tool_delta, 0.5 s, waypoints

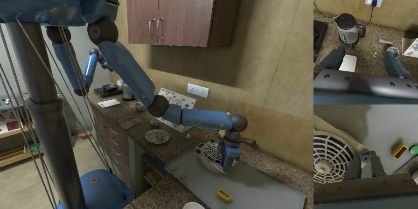R 321 502 501, 0 100 0, -7 0 -100, 26. L -370 239 1317, 53 71 47, 67 0 -75, 94. Base. Camera 1326, 1 39 92, 100 -3 0

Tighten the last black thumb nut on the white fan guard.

R500501484500500473500 L500500500 B500500500
